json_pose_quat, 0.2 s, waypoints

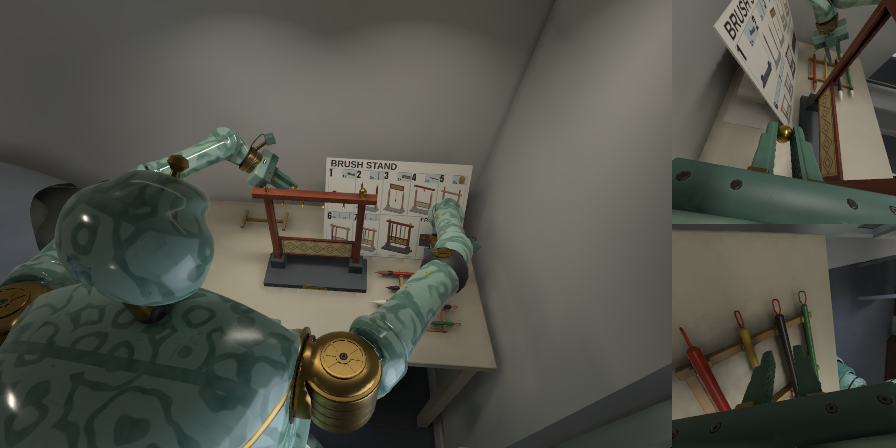R 482 -461 55, -63 -5 -78, -77 -8 63, 23. L 635 -24 222, 3 -77 -63, -100 -6 3, 17. Base. Camera -71 -253 893, 66 10 -74, 16 -99 2
{"right": {"position": [0.482, -0.461, 0.055], "rotation": [0.244, 0.697, -0.634, -0.230], "gripper": 0.023}, "left": {"position": [0.635, -0.024, 0.222], "rotation": [0.304, 0.663, -0.615, 0.302], "gripper": 0.017}, "base": [0.000, 0.000, 0.000]}

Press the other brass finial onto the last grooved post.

{"right": {"position": [0.482, -0.461, 0.056]}, "left": {"position": [0.620, -0.005, 0.273], "rotation": [0.324, 0.602, -0.669, 0.291], "gripper": 0.000}}
